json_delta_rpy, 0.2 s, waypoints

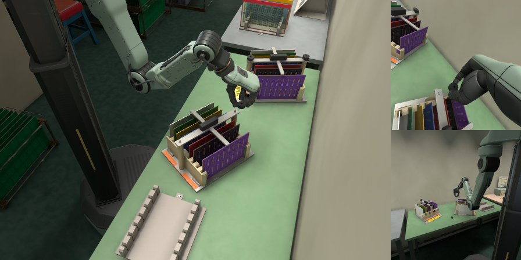R 473 -353 220, 1 -2 -100, 94 -35 1, 12, tips 19 34 148, 21 76 150, 8 54 76, -13 51 67. Base. Camera 91 -1026 901, 20 65 -73, 95 -31 -1

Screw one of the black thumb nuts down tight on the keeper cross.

{"arm": {"position": {"x": -7.0, "y": 20.8, "z": -9.4}, "rotation": {"roll": 0.8, "pitch": 0.4, "yaw": 0.7}, "grip": 0.00, "thumb": {"thumb_x": 1.1, "thumb_y": 9.4, "thumb_z": -2.1}, "index": {"index_x": 1.1, "index_y": -7.3, "index_z": -2.0}, "middle": {"middle_x": -0.1, "middle_y": -1.8, "middle_z": 1.6}, "ring": {"ring_x": 0.0, "ring_y": -0.8, "ring_z": 0.6}}, "base": {"forward": -0.1, "left": 0.0, "turn_left": 0.0}}
